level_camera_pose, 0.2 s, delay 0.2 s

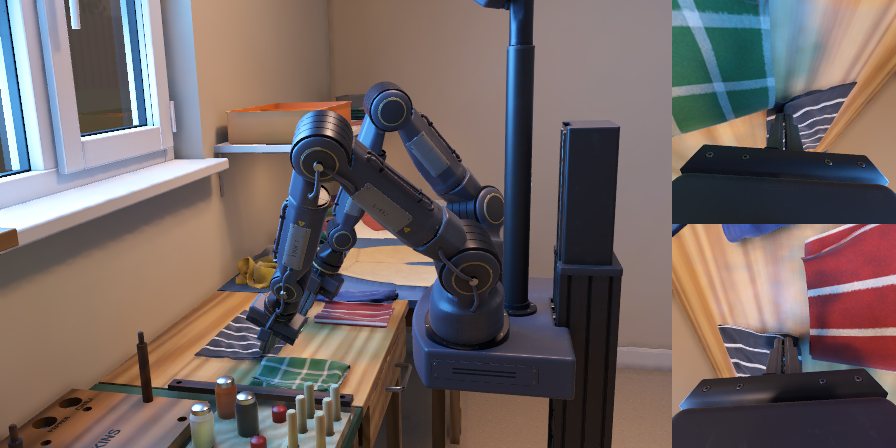R -104 568 1514, -45 88 12, 84 47 -27, 2. L -169 565 1306, -31 82 49, -86 -46 22, 2. Base. Camera 1353, -1 23 97, 100 4 0
R474642628455588512584547473002 L458641577469582549414454522002 B500500500

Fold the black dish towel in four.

R474643628455588512584547473005 L458642576469582547414455522005
